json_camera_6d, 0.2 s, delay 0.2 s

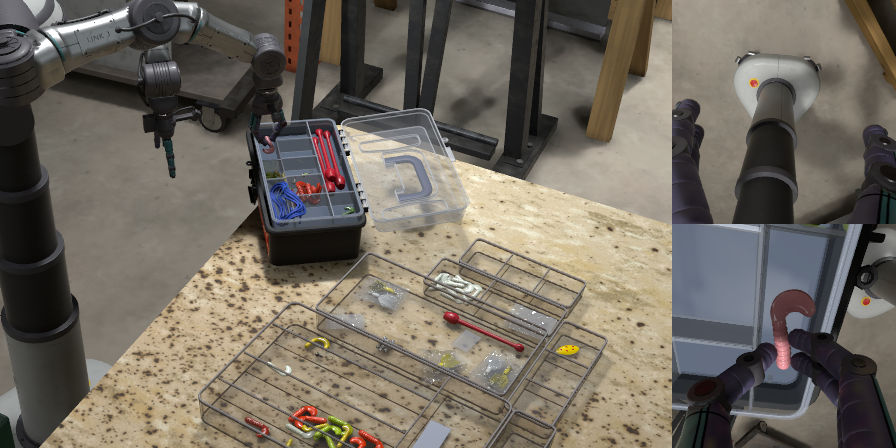R -125 -158 2051, -3 78 63, -92 23 -32, 6, tips 0 -9 96, 8 8 97, -8 8 97. L -319 -125 2110, -4 78 63, 33 60 -73, 83, tips 0 50 96, 8 -49 97, -8 -49 97. Camera 2179, 4 -78 -63
{"right": {"position": [-0.125, -0.158, 2.051], "rotation": [0.389, 0.589, -0.708, -0.921, 0.227, -0.317], "gripper": 0.006, "thumb": [0.000, -0.009, 0.096], "index": [0.008, 0.008, 0.097], "middle": [-0.008, 0.008, 0.097]}, "left": {"position": [-0.319, -0.125, 2.110], "rotation": [0.945, -0.178, 0.275, 0.325, 0.604, -0.727], "gripper": 0.083, "thumb": [0.000, 0.050, 0.096], "index": [0.008, -0.049, 0.097], "middle": [-0.008, -0.049, 0.097]}}

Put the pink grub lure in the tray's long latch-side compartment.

{"right": {"position": [-0.123, -0.198, 2.018], "rotation": [0.389, 0.589, -0.708, -0.921, 0.227, -0.317], "gripper": 0.036, "thumb": [0.000, -0.025, 0.096], "index": [0.008, 0.024, 0.097], "middle": [-0.008, 0.024, 0.097]}, "left": {"position": [-0.319, -0.125, 2.110], "rotation": [0.945, -0.178, 0.275, 0.325, 0.604, -0.727], "gripper": 0.083, "thumb": [0.000, 0.050, 0.096], "index": [0.008, -0.049, 0.097], "middle": [-0.008, -0.049, 0.097]}}
